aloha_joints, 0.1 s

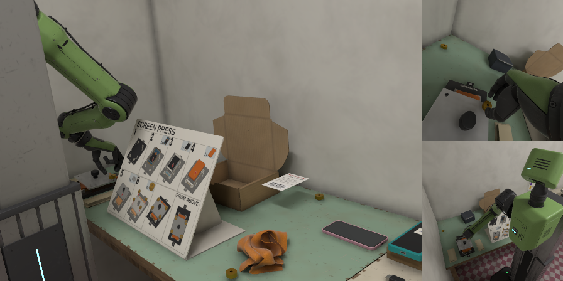R joints -25 37 106 -102 127, 217 -462 68, -1 -8 -100, -45 -89 8, 24, tips 15 28 124, 23 67 125, 6 67 125, -10 40 65. Torso joints 813. Base. Camera -1056 348 528, 67 -70 -26, -74 -67 -10
[-0.437, 0.648, 1.846, -1.784, 2.214, 0.25, 0.015, 0.028, 0.124, 0.023, 0.067, 0.125, 0.006, 0.067, 0.125, -0.010, 0.040, 0.065, 0.813, 0.000, 0.000, 0.000]

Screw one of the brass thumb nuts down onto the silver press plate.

[-0.427, 0.631, 1.805, -1.746, 2.203, 0.28, 0.015, 0.025, 0.124, 0.024, 0.068, 0.125, 0.006, 0.068, 0.125, -0.010, 0.040, 0.067, 0.813, 0.000, 0.000, 0.000]
